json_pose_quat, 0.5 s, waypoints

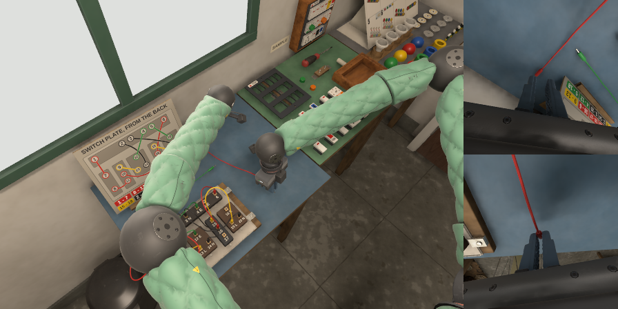R 639 -174 56, -19 -3 -98, 17 -98 0, 7. L 917 -131 95, 16 11 -98, -54 84 0, 17. Base. Camera 394 245 1028, 38 -35 -86, -66 -75 2
{"right": {"position": [0.639, -0.174, 0.056], "rotation": [0.006, 0.991, 0.087, -0.098], "gripper": 0.007}, "left": {"position": [0.917, -0.131, 0.095], "rotation": [0.094, -0.278, 0.955, 0.029], "gripper": 0.017}, "base": [0.000, 0.000, 0.000]}

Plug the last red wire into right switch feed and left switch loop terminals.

{"right": {"position": [0.647, -0.235, 0.058], "rotation": [-0.049, 0.952, 0.234, 0.189], "gripper": 0.000}, "left": {"position": [0.905, -0.134, 0.072], "rotation": [0.149, -0.239, 0.959, 0.038]}}
